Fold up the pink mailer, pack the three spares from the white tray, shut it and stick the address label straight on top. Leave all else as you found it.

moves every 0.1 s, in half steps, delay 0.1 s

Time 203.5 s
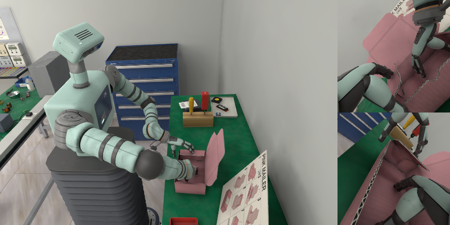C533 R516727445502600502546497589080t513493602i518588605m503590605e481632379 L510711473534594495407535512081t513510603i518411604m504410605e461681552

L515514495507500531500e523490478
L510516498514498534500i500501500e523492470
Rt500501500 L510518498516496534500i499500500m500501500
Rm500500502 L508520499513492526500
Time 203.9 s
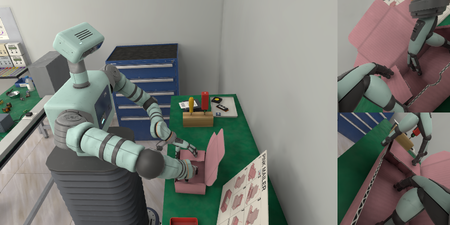C533 R516727445502600502546498589080t513493602i518588605m503590604e482632379 L512714472513599504402512512081t513510603i518412604m504409605e466680544

L506520499511490518500
L503520506513490518500m499502501
L502518512515492516500m499503501
L500512514512494510500t501498501m498504501
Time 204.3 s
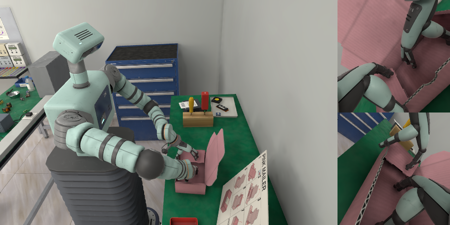C533 R516727445502600502546497589080t513493602i518588605m503591605e482632379 L512718471499599513400498507081t512512603i518411604m505408605e466681539

L501506516507498505500t501497501m498504501
Rm499499502 L503506518510510500500m497505501
L503504518520520499500t500496501m496506501
L503502518524524500500
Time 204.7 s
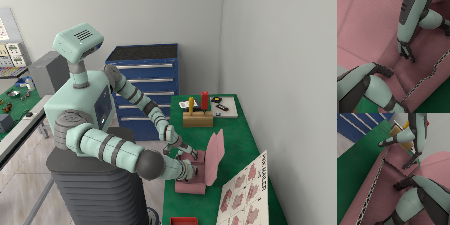C533 R516727445502600502546497589080t514493602i518588605m504591605e482632379 L512719474496597523401494511081t514511603i518411604m506408605e467680538

L505502517524524500500m496506502e519482505
Rm499498501 L505502517524524500500m495506502e519482505
L505500517524524500500e515484504
L503500518524524498500t499500500m494506501e513486504
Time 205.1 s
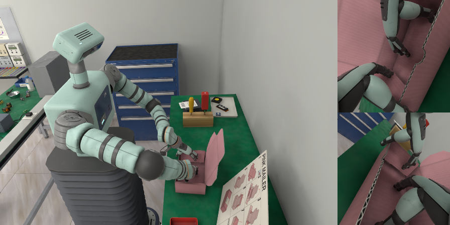C533 R516727445502600502546497589080t514493602i518588605m504591605e482632379 L512719476504592540405491530081t514509603i518411604m507410605e471676538

L505500517524522498500
Rm499497502 L505502517526522500500
L505500519526524498500t499500500m493506501
L505500519524524498500t499500499
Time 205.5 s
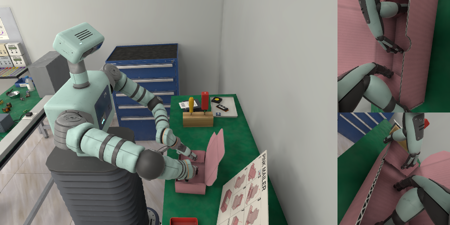C533 R516727445502600502546497589080t514493602i518588605m504591605e482632379 L513719478514583554412485546081t513510603i518411604m506410605e474673539

L507500519524524498500m493507501
L511500518524522498500m493507501
L513500516526522498500t500501500
Rm499496502 L513500516526522500500
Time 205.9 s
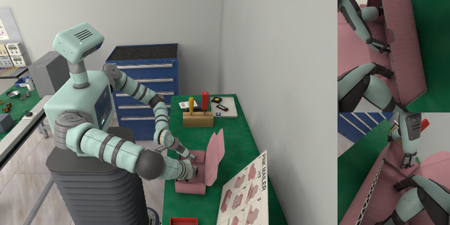C533 R516727445502600502546497589080t514493602i518588605m503591605e482632379 L514718480526573563422479558081t512509603i518411604m503410605e476671540

L513498518524522500500e518476501
L513500518524522498500
L513500518524524498500
L513500518524524500500
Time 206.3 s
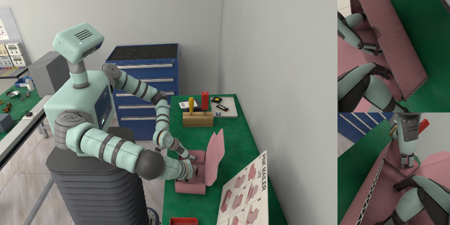C533 R516727445502600502546497589080t513493602i518588605m503590605e482632379 L516717482541561568434468568081t513510603i518411604m500411605e480666540

L513500516526522500500
L513500516526522498500m501506501
Rm499495502 L513500518522522498500
L511500516514512500500i500502501m502505502
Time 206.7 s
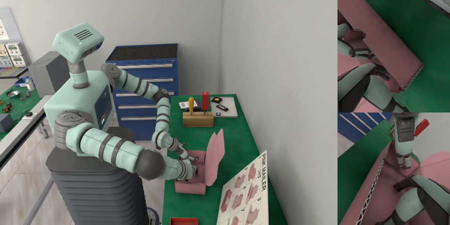C533 R516727445502600502546497589080t513493602i518588605m503591605e482632379 L518717483557546568449455573081t513510603i518409603m499412605e483661540

Lm502504501
L508502511504498499500i500504501
Li500505501m502504501
hold
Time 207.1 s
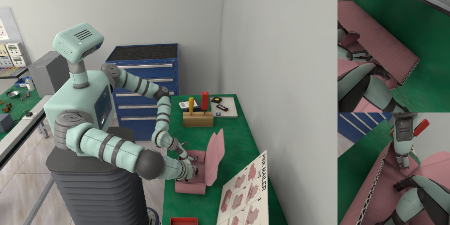C533 R516727445502600502546497589080t513493602i518588605m503590605e482632379 L518716483560543567452452574081t513510603i518409603m500412605e483660540

Li500505502m502504502
Li500507502m503503501
Li500509503
Rm500494502 Li499510503m504503501
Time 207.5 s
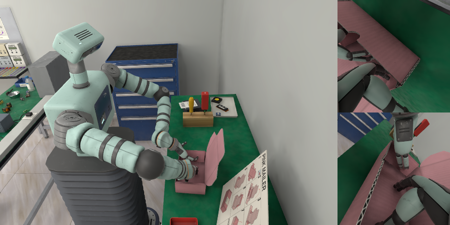C533 R516727445502600502546497589080t513493602i518588605m503590605e482632379 L518716483560543567452452574081t513510603i518409603m501411605e483660540

Li499512503m504503501
Li499513503m504503501
Li499514504m503503501
Li499515504
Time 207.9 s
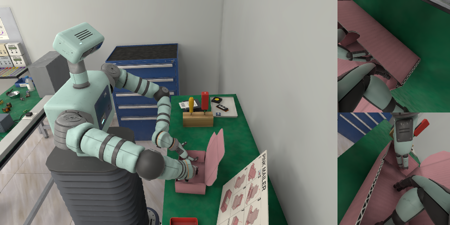C533 R516727445502600502546497589080t514493602i518588605m504590605e482632379 L519716483560543567452452574081t513510603i518411604m503411606e483661540

hold
Li498515503m502502500
Lm501502500
Rm499493502 Lm501501500
Lm500501500
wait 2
Lm499500500
hold
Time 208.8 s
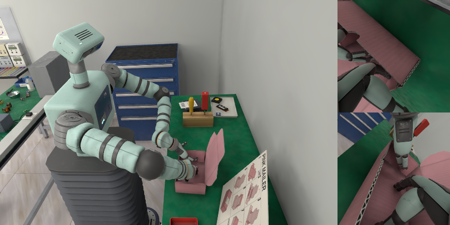C533 R516727445502600502546497589080t514493602i518588605m504590605e482632379 L518716483560543567452452574081t513510603i517412604m504411606e483661540

Li500514503
hold
hold
hold
Lm500499500
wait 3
Rm499493502
L506502513502498500500
L507504517
Rt499502501 L508506521500500502500
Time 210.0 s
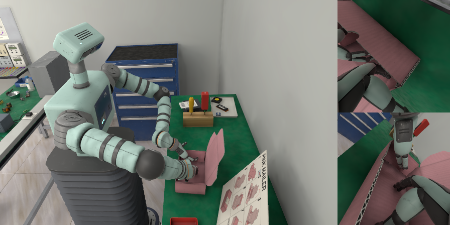C533 R516727445502600502546497589080t514493602i518588605m503590605e482632379 L519717484560544567453452574081t513510603i518412604m504410605e483660541

Rm499492502 L508510521502498502500
L507514519504492501500
L507516517506486497500
L504516513505482495500m500501500
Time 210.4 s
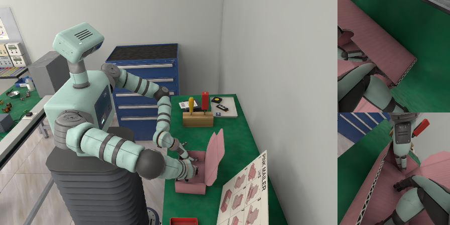C533 R516727445502600502546498589080t513493602i518588605m503590605e482632380 L519719485558544569450451572081t513510603i516414605m504410605e482662540

Rt500501500 L504518513501480492500i502512502e491520481
L504518513496480489500
Rm500492502 L507520515493482485500
L507522515495484485500t503501501m499501500
